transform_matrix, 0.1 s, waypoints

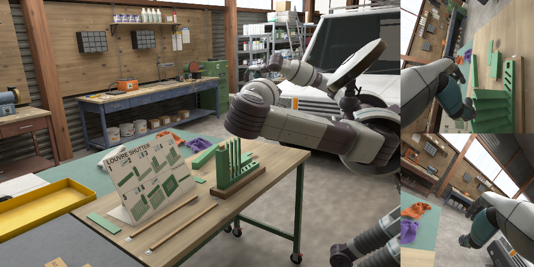R 687 -658 424, 39 -30 -87, 70 -52 49, 57, tips 22 19 153, 29 96 155, 6 97 155. L 606 -54 286, 48 23 -84, -43 90 0, 29, tips 24 -24 133, 24 -92 135, 9 -54 93. Base. Camera 282 1307 708, 35 -89 -30, -93 -35 -6
right matrix: 0.599 0.700 0.388 0.687 0.801 -0.516 -0.304 -0.658 -0.013 0.493 -0.870 0.424; gripper: 0.057; thumb: 0.022 0.019 0.153; index: 0.029 0.096 0.155; middle: 0.006 0.097 0.155
left matrix: -0.760 -0.434 0.483 0.606 -0.368 0.901 0.231 -0.054 -0.535 -0.002 -0.845 0.286; gripper: 0.029; thumb: 0.024 -0.024 0.133; index: 0.024 -0.092 0.135; middle: 0.009 -0.054 0.093
base: 0.000 0.000 0.000

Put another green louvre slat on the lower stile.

right matrix: 0.590 0.709 0.386 0.687 0.807 -0.507 -0.303 -0.659 -0.019 0.490 -0.871 0.425; middle: 0.006 0.096 0.155
left matrix: -0.760 -0.434 0.483 0.605 -0.368 0.901 0.231 -0.053 -0.535 -0.002 -0.845 0.287; gripper: 0.030; thumb: 0.025 -0.024 0.133; middle: 0.009 -0.054 0.092
base: 0.006 0.018 -0.001
